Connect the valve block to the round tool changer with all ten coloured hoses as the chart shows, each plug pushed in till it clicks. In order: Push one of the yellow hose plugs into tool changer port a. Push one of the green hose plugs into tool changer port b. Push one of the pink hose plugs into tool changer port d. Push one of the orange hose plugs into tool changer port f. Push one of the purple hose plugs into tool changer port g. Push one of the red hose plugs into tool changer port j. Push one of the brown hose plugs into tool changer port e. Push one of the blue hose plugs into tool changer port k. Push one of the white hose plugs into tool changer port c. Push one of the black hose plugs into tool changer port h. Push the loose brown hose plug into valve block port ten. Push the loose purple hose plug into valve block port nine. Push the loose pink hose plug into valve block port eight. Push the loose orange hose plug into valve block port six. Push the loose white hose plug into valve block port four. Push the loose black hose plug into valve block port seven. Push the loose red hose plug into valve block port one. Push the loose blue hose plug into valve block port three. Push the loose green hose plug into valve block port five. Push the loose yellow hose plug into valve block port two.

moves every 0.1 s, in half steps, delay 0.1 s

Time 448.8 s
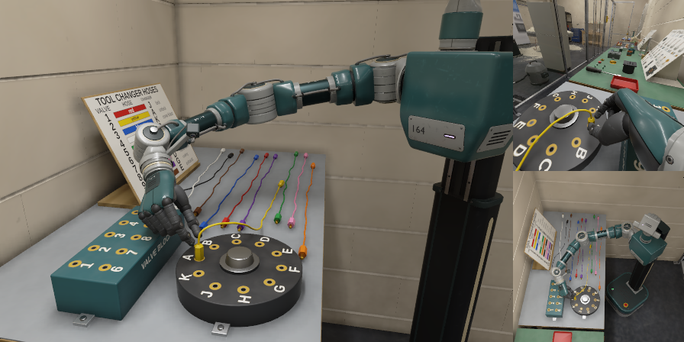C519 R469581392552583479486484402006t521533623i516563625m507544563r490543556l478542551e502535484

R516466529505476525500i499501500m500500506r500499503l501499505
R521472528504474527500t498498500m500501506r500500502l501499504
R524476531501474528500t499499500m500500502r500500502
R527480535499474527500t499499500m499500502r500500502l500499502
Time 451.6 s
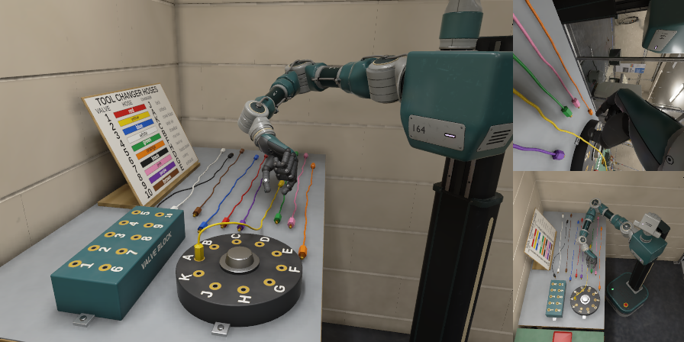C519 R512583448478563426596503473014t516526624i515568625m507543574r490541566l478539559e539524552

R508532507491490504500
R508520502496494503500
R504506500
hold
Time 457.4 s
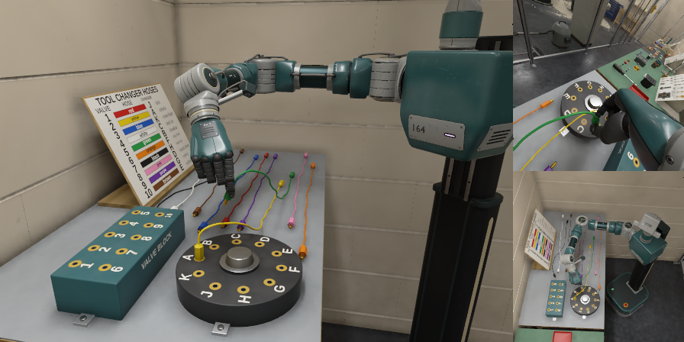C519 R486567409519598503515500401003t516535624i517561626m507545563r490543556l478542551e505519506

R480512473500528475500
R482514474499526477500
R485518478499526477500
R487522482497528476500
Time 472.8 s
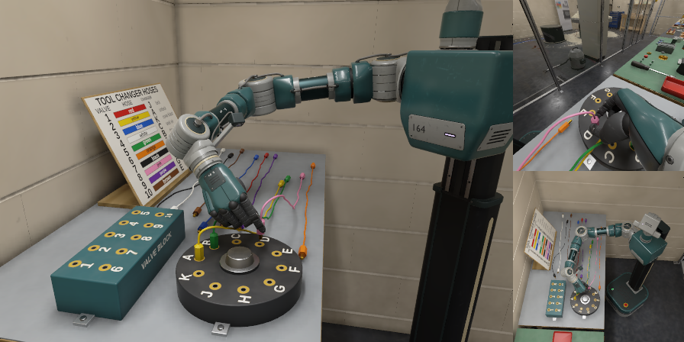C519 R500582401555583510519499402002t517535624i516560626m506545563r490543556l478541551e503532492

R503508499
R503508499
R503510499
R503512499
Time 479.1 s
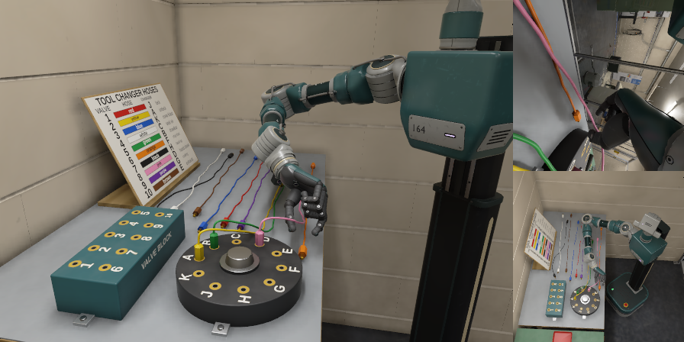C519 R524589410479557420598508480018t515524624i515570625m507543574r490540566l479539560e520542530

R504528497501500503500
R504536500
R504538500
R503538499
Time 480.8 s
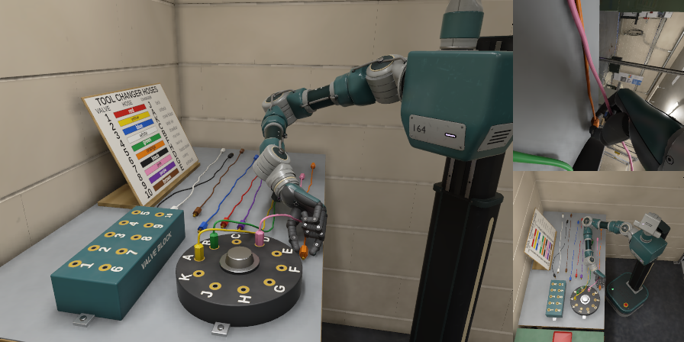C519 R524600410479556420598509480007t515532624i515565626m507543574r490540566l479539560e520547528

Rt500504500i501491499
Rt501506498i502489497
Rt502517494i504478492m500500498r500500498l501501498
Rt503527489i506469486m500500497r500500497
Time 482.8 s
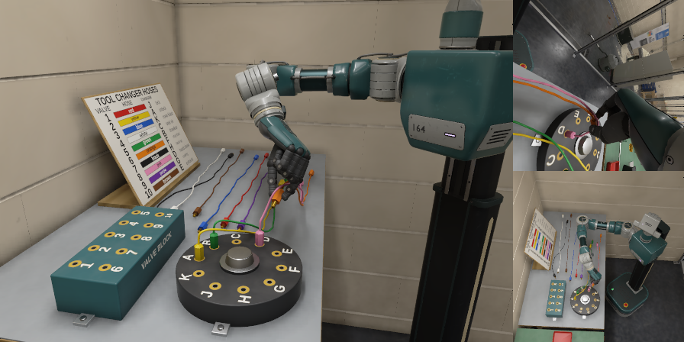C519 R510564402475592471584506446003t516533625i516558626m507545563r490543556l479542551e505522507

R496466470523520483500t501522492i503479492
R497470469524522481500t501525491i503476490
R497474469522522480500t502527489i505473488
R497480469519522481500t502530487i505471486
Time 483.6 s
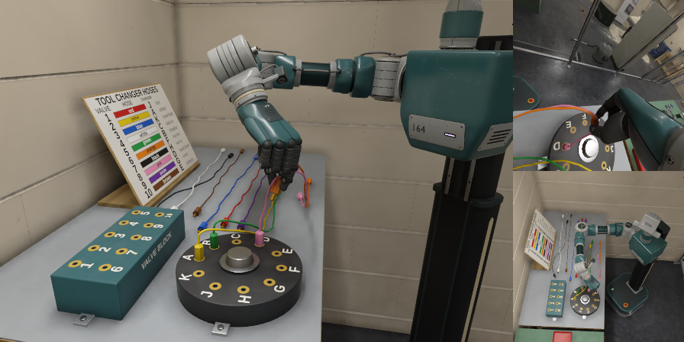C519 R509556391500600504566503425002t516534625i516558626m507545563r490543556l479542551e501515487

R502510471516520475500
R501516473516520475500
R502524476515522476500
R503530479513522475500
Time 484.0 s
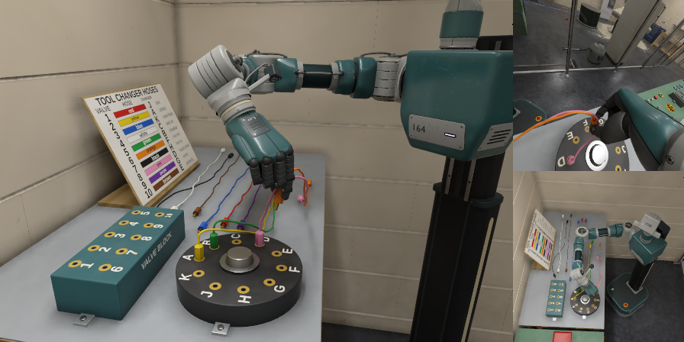C519 R510560385524596516551501414002t516534625i516558626m507545563r490543556l479542551e501518476

R502536480512522474500
R500544484512522474500
R500554487510520473500t502523491i504476490
R501564489509518475500t500515495i502484494m500501499l500500499
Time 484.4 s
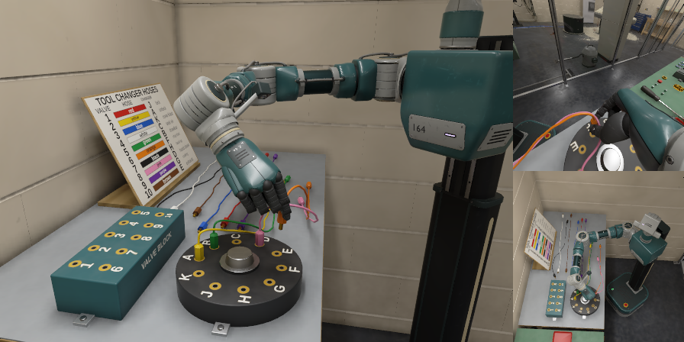C519 R510567382542589518539500408002t516534625i516558626m507545563r490543556l479542551e502523473

R502564492505514482500
R503556495502508492500
R503540499
R503518499
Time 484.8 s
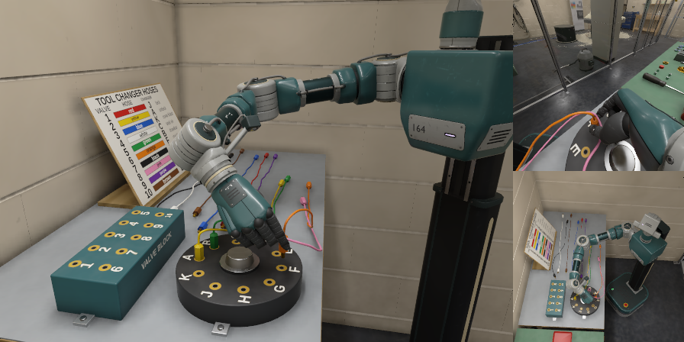C519 R510581381554583517531500405004t516533625i516558626m507546562r490543556l478542550e503533471

hold
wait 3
R500502500502500501500
R498504499504500500500
R501504498
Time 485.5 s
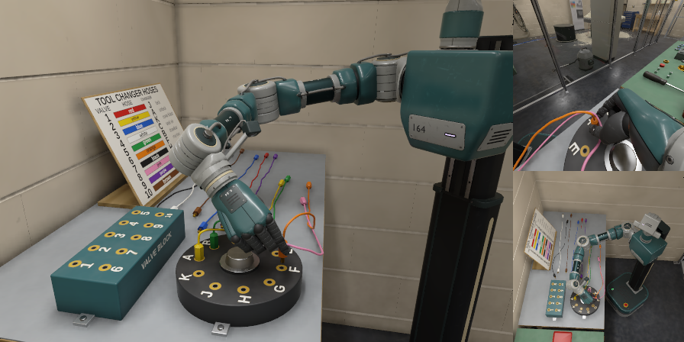C519 R510582381553583518531501405004t516533625i516558626m507546562r490543556l478542550e503533470

R503506499
R504508500
R503510499
R503512499
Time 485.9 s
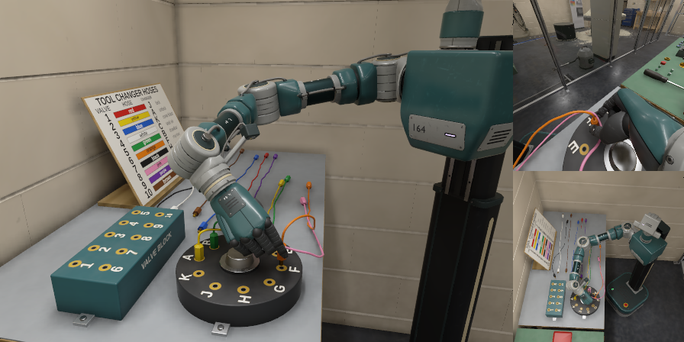C519 R510583380553582519531501405004t516533625i516558626m507546562r490543556l478542550e503534469

R503512499
hold
Rt501519494i504481493m500499501l500500501
R502504501t501522492i504478491
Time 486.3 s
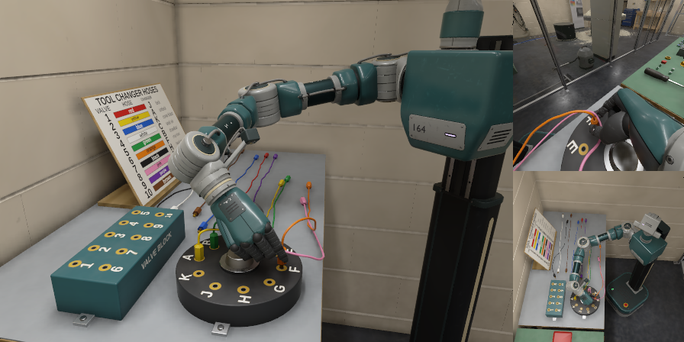C519 R510585380554582518531501405004t516533625i516558626m507546562r490543556l478542550e503535469

Rt501525491i503476490
Rt502527489i502473487
Rt502530488i502471486
R504504500496500500500t503535483i504465481
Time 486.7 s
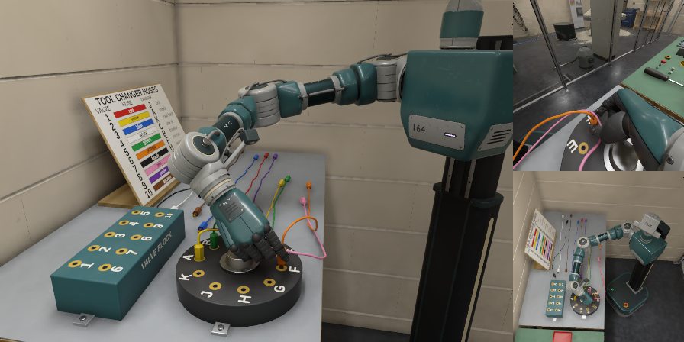C519 R509585380554582518531501405002t516534625i518558626m507545563r490543556l478542551e503535469

R504510502490500497500t503536482i506464480
R501518503483500493500
R500524504479500493500t503536482
R502524505482500495500
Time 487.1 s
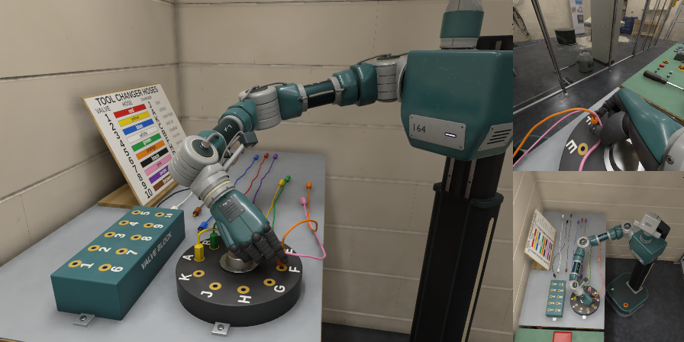C519 R509586380556582513531494405001t517535625i516558626m507545563r490543556l478542551e504538471

R503526504492500498500t501535483
R504528502498500499500
R505530503
R505524503
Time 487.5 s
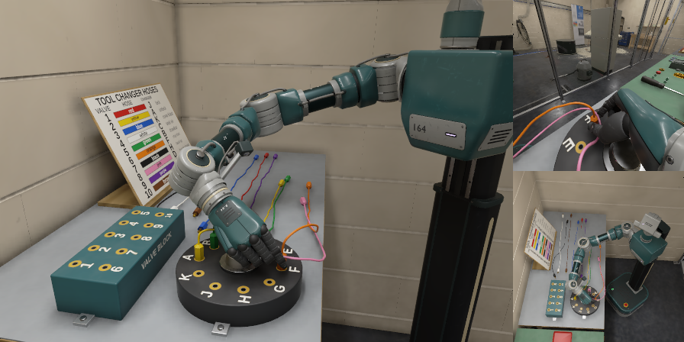C519 R509588380558581505530484406001t522536624i516558626m507545563r490543556l478542551e505542473

R505524503
hold
hold
R505512503502500501500t498532485i506466482r500500501
R504502502500500500500t495519493i503480491m499500503r500498504l500500502
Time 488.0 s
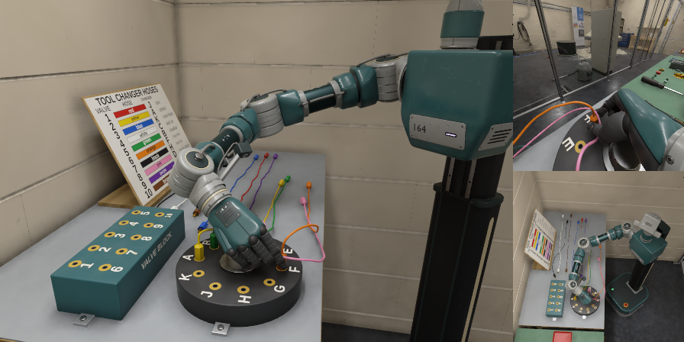C519 R509589380559581505530484406001t522536624i516558626m507545563r490543556l478542551e505542472

R504500500t494501499i500499498m500497506r500497508l501497505
R502498501t493499500i500501499m500499510r500498505l501498507
R490480501t493493500i499507500
R477460505t494490500i499509500r500500502l500500503
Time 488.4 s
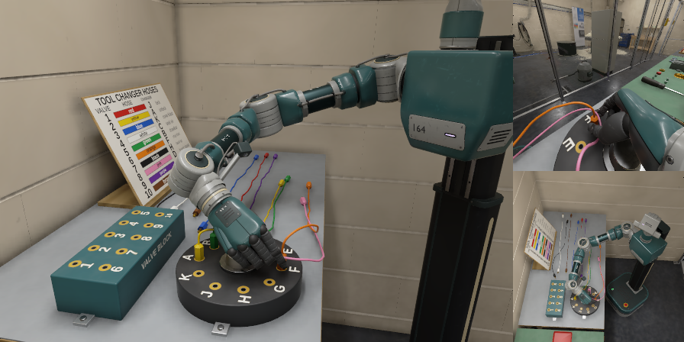C519 R509588380559581505531483406002t519534624i515561625m507542569r490540562l479539556e504542473

R470446513498494508500t497491500i499508499m499500502l500500502
R472446521496488516500t499495500i500503500r500500502
R478454524495484522500t501498500r500500502
R486466526493480526500i500498500
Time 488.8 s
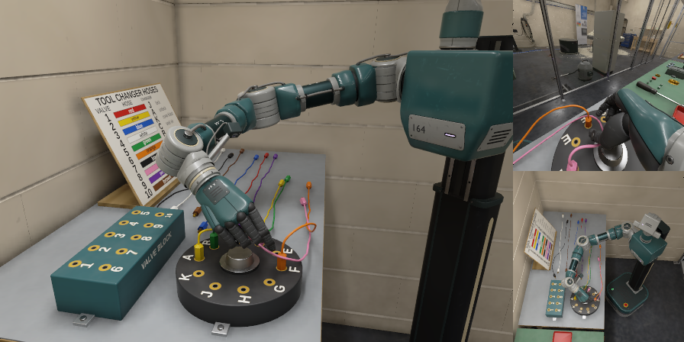C519 R503579383554584506535484408016t513525624i515569625m506543574r490540564l478539559e503536474

R488472530491480529500
R491476534489480528500
R492478536487480527500t501500500
R494482540487478527500
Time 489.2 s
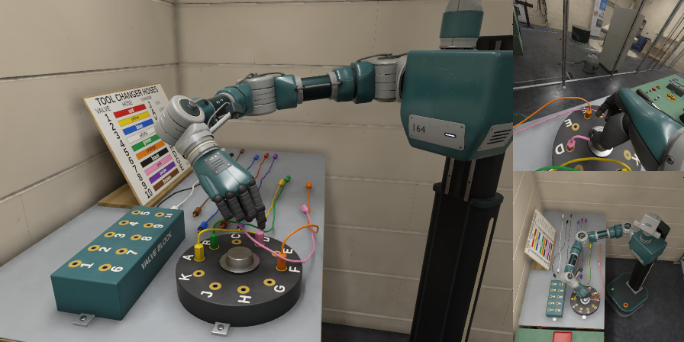C519 R498572391532595506553487416015t514525624i515568625m506543574r490540566l478539560e501529482

R495486543487478527500t501501500
R496488545486480526500
R495490547484480525500
R497494548483480523500
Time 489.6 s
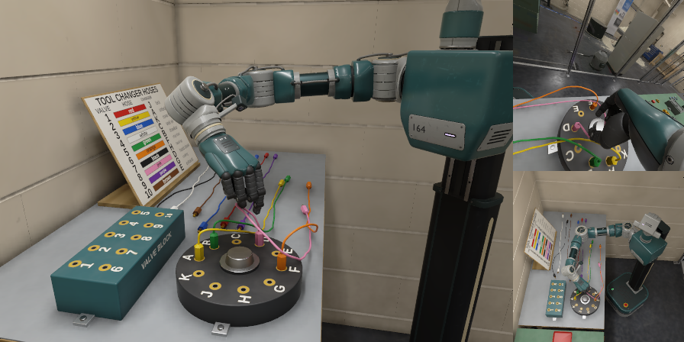C519 R496570399513599500566491426013t516527624i515568625m506543574r490540566l478539560e502527490

R496496550483480523500
R495496552480480523500t498493501
R499502552479480523500t498497501
R500508550480480521500t499499500e519502561
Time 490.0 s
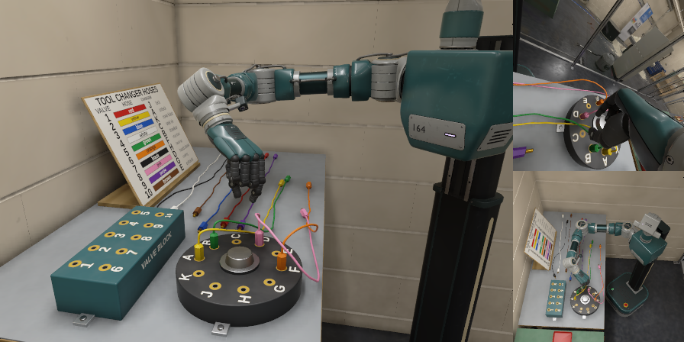C519 R493569411494599485579495439014t515526624i515568625m506543574r490540566l478539560e505527507

R499510547480480521500t500501500
R501510548478480520500
R501514548477478517500
R499516547475478516500
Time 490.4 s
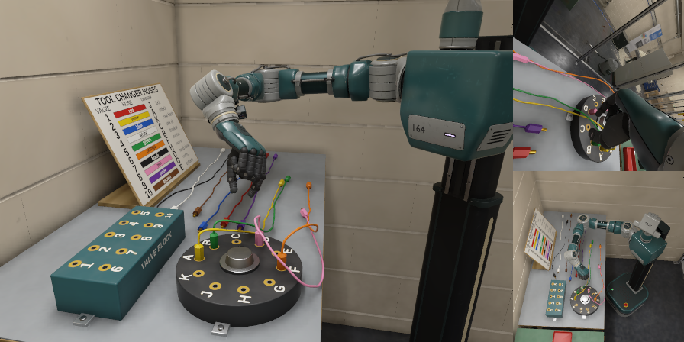C519 R493571420484594470587499451014t515526624i515568625m506543574r490540566l478539560e510528518

R501520544475480516500
R502522542475480516500
R501524539474480515500
R501526537473480512500
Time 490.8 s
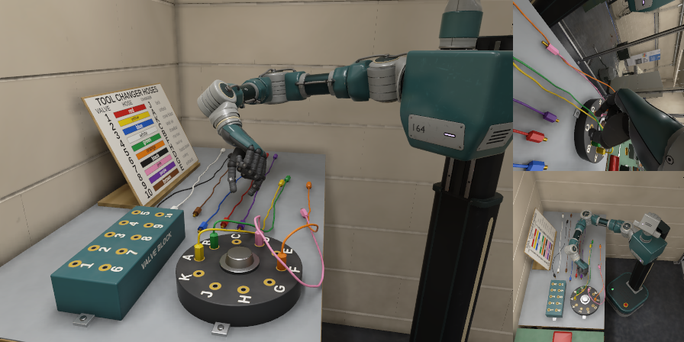C519 R492575430479582447594503467014t515526624i515568625m506543574r490540566l478539560e519531532

R501530532473480512500
R501532528471480512500
R500534525472480510500
R498534520475482509500
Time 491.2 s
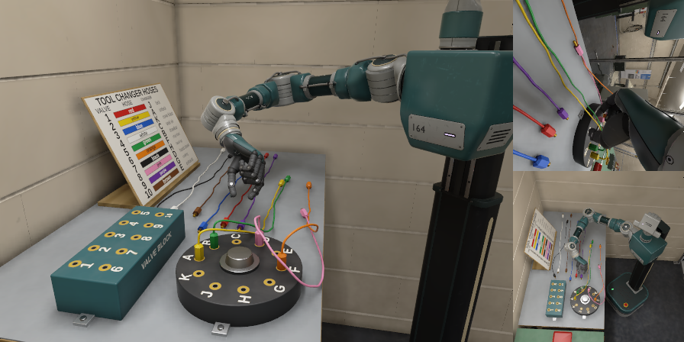C519 R491581437481567428598506480014t515526624i515568625m506543574r490540566l478539560e524534538

R500534512481486506500
R503532506489492503500
R503520504
hold
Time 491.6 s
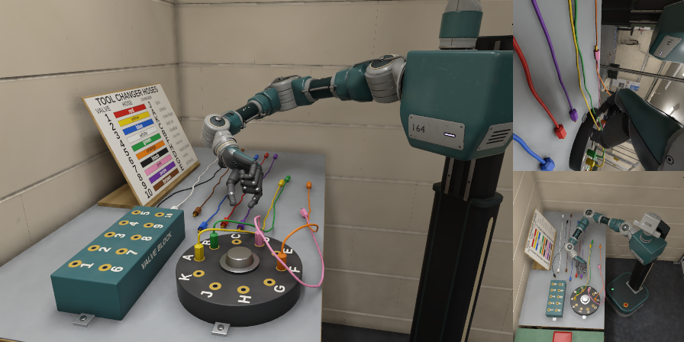C519 R491588439486557419599508488014t515526624i515568625m506543574r490540566l478539560e525536538

hold
hold
hold
R504500497500504500500t500498500i500502500
R505500498500510500500
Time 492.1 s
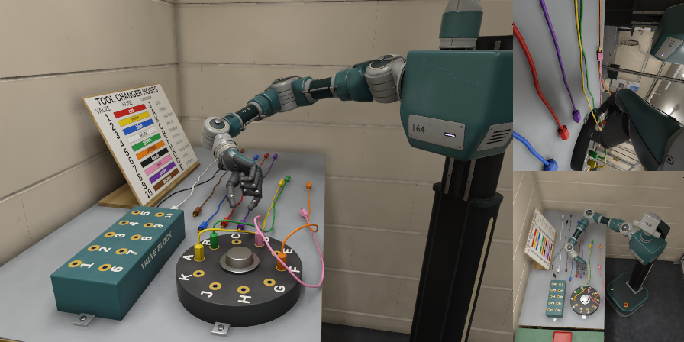C519 R491589439485557419599508488014t515526624i515568625m506543574r490540566l478539560e525536538

R505500498500514500500
R505500498499516502500
R506502497499520502500
R506506497500522500500
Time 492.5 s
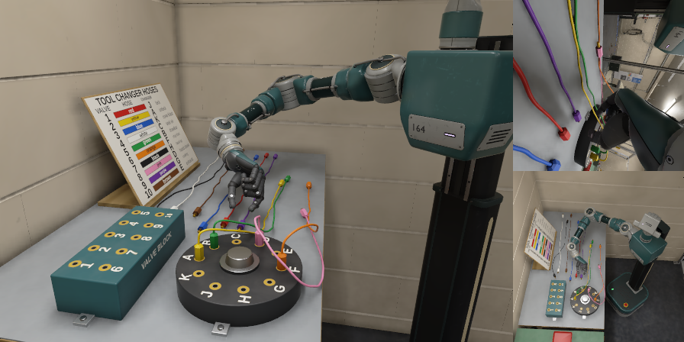C519 R491589439475557422596508475017t515524624i515569625m506543574r490540566l478539560e528535542

R506512497500520500500
R505520496499516502500
R504530493
R503538495500502500500
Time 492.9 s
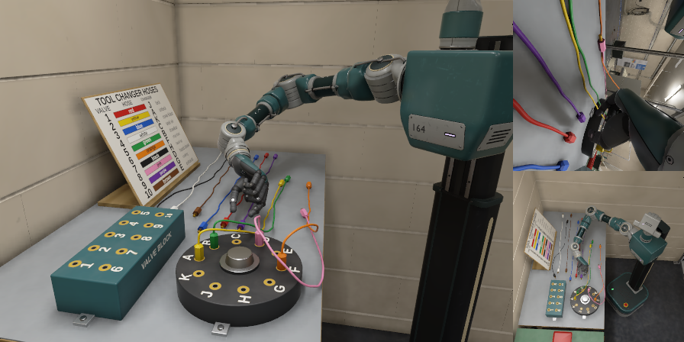C519 R492593439466557425593509464017t515524624i515570625m506543574r490540566l478539560e530534543

R502538496
R503534499
R504520500
hold
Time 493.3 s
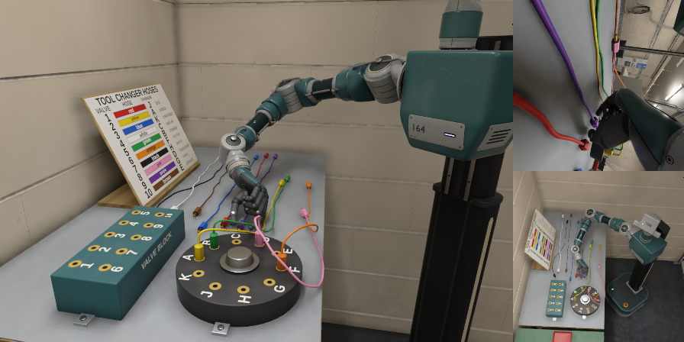C519 R492600438466556425593508464016t515524624i515569625m506543574r490540566l478539560e529538542

R502504501
hold
Rt500503500i501498500
Rt500505500i501496500
Rt500505500
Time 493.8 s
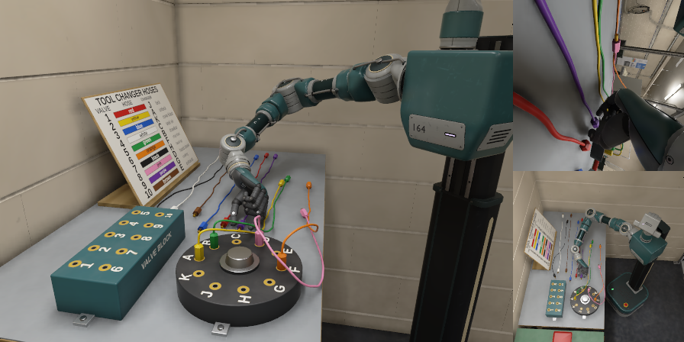C519 R492600438466556425593508464015t515526624i514569625m506543574r490540566l478539560e529538542

Rt500505500i501495500
Rt500504500i501495500
Rt500504500i501494500
Rt500504500i501493500
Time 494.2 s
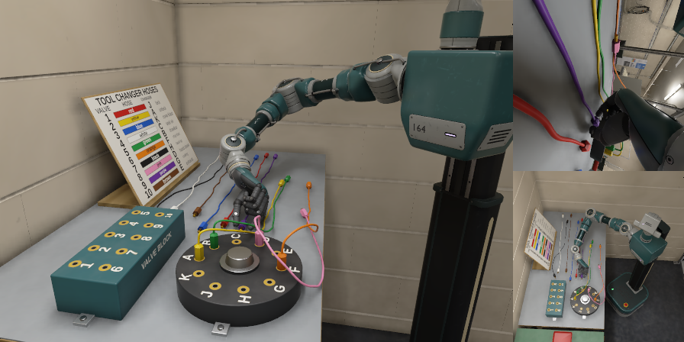C519 R492600438466556425593508464009t515532624i514568626m506543574r490540566l478539560e529538542

Rt500504500i501492500
Rt500504500i501491499
Rt500504500i502489499
Rt500505498i502488497
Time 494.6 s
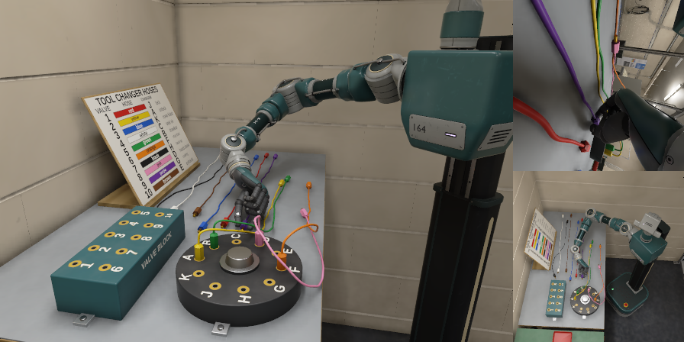C519 R492600438466556424593508464004t515535625i515566627m506543574r490540566l478539560e529538542

Rt502515494i504478493m500500498r500500498l501500498
Rt503525489i506469487m500500497r500500497
Rt503527488i506469486l501500497
Ri506470486m500500497r500500497
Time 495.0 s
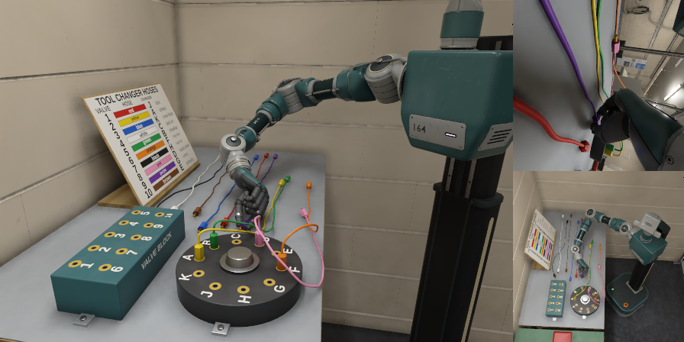C519 R492600438466556424593508464000t516538623i515562626m506543572r490540563l479539558e529538542

Rm500500497r500500497l501500497
R500502500m500500497r500500497
R500486500m500500497r500500497l500500498
R501470498m500500497r500501497l500500498
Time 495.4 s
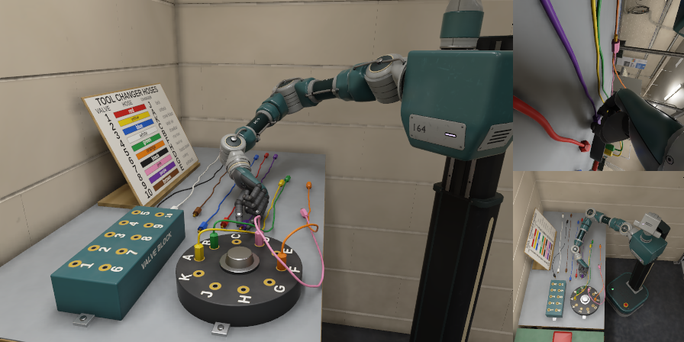C519 R492599438466557425593508464000t516538623i515560626m506543568r490540560l479539554e529538542

R504460497t502522491i505475490m500500497l500500498
R505466498t501514495i503484494m500500497r500501498l500501498
R503480499t500511496i502488496m500500497r499501498
Rl500501499
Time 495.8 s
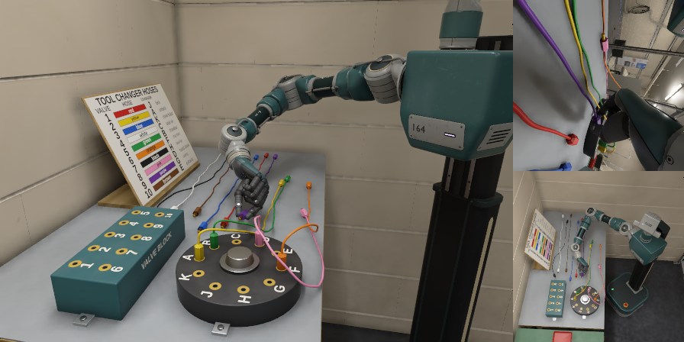C519 R492593438466557425593508464000t516537624i516560625m506544565r491541557l479540552e529535543

R503498499498500499500m500501498r499501499l500501499
Rr500502499
hold
hold
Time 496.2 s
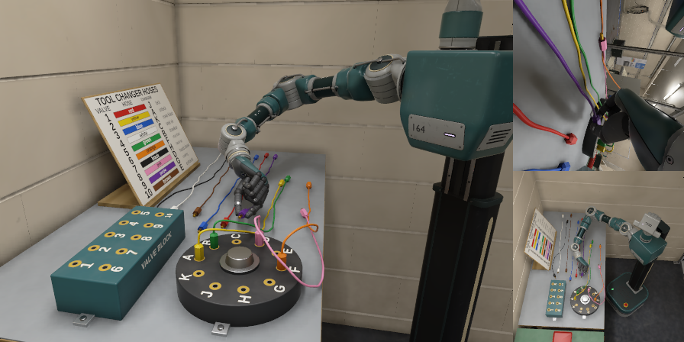C519 R492593438466556425593508464001t516537624i515560626m506545563r490543556l478541551e530535543

hold
R503478495503502499500
R505456491508504498500
R506446485517510493500
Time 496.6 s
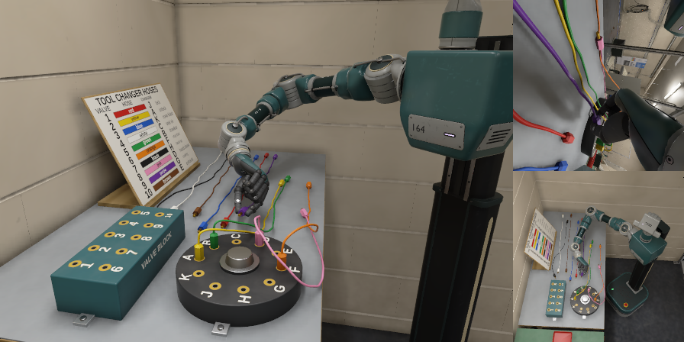C519 R492590437466558426593508463001t516537624i515561626m506545563r490543556l478541551e530534543

R507444479525518488500
R508444468526522487500
R509446462526522485500
R510450457527520483500e460482460
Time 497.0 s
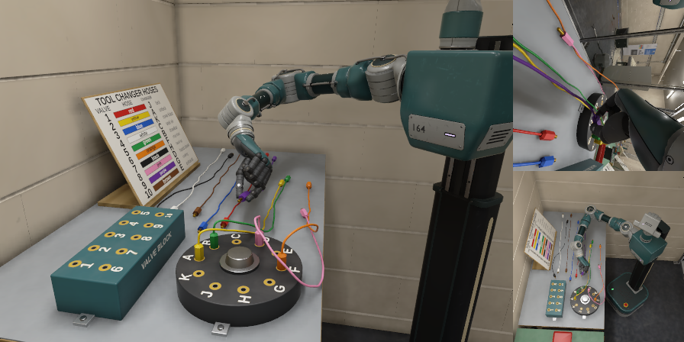C519 R493577432463574444587507451001t516536624i515561626m506545563r490543556l478541551e525530540

R510454453526520482500e456486451
R513458448526522482500e454486443
R513460446525522479500e453486436
R513462443525522479500
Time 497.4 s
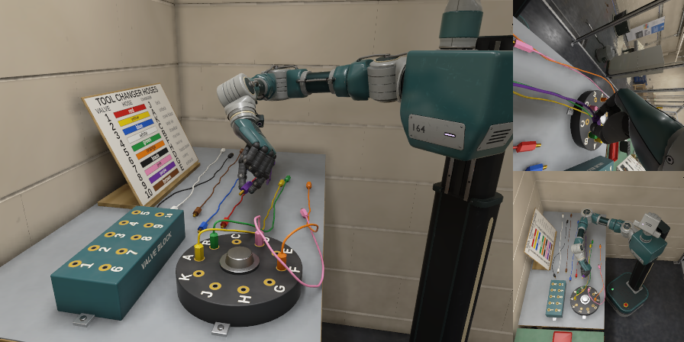C519 R495569423466586463580506441001t516536624i515561626m506545563r490543556l478541551e517528531

R513468439523522478500
R512472436521522477500
R512476436521522477500
R513480434521520477500
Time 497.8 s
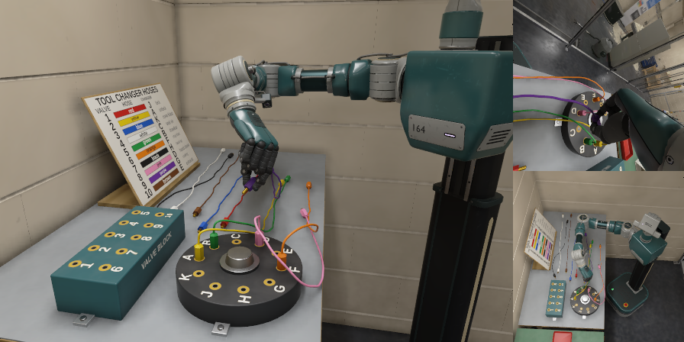C519 R498563409479597486569504428001t516536624i515561626m506545563r490543556l478541551e506523510

R513486434520520477500
R512492436518522476500
R512494436515522476500
R511498438515520476500
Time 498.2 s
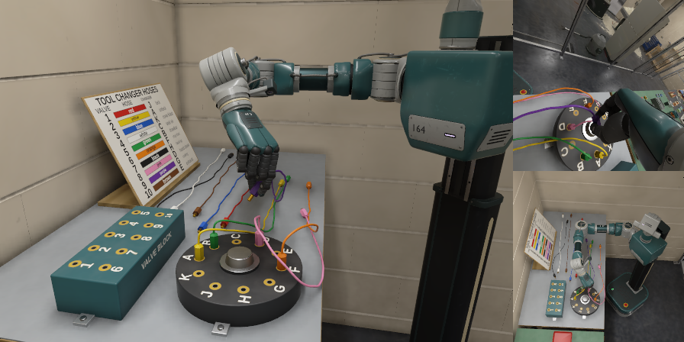C519 R500561395497600501557503418001t516536624i515561626m506545563r490543556l478541551e502521492

R510504439514520474500
R508510443514522474500
R507516445513522473500
R507520449511522472500
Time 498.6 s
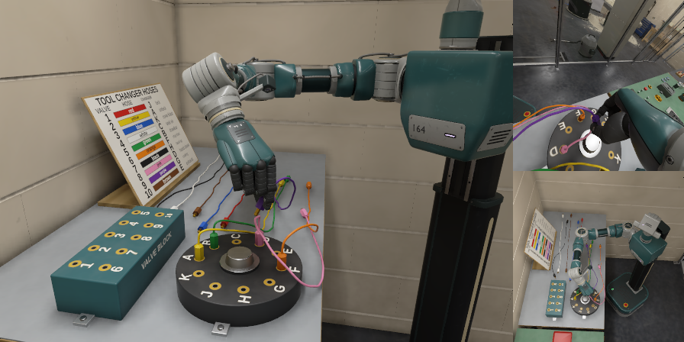C519 R503563383519598511544501410001t516536624i515561626m506545563r490543556l478541551e501522477

R506526455511522472500
R506532460511520472500
R506538464508520473500
R505544471505520473500
